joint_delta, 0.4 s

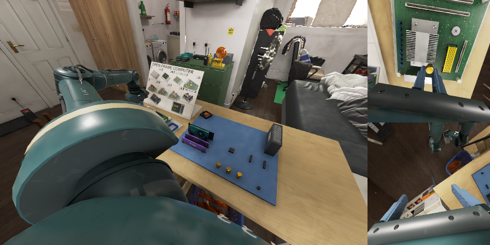R joints 113 67 -81 123 -65 109 -119, 328 -269 295, 1 1 -100, 0 100 1, 110. L joints 72 104 -93 62 104 -74 59, 196 750 67, 1 0 -100, -98 -22 -1, 16. Torso joints 380. Base. Head 57 40. Camera 75 71 497, 42 64 -64, 84 -54 0

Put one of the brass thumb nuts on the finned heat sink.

R500499500500500500500500 L501498499501499505317484 B500500500
